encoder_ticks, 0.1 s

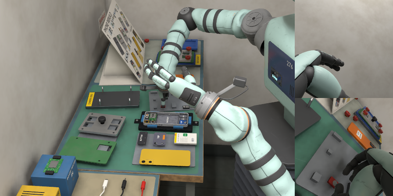R joints 60 72 -79 115 114 -130 -142, 368 -372 21, 0 0 -100, -37 -93 0, 11, tips 14 23 90, 15 56 92, 5 37 62. L joints 36 43 -3 126 59 -28 97, 482 127 452, 16 -97 17, -89 -22 -39, 81, tips 13 10 103, 18 -89 104, 3 -89 105. Torso joints 254. Base. Camera 684 901 872, -16 -83 -53, -98 22 -4
2736,2872,1153,3353,3344,571,431,11,14,23,90,15,56,92,5,37,62,2461,2535,2009,3485,2718,1724,3155,81,13,10,103,18,-89,104,3,-89,105,254,0,0,2048

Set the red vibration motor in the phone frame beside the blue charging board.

2723,2859,1157,3332,3323,581,416,10,14,23,90,15,56,91,5,37,62,2460,2536,2009,3485,2718,1725,3154,81,13,10,103,18,-89,104,3,-89,105,254,0,0,2048
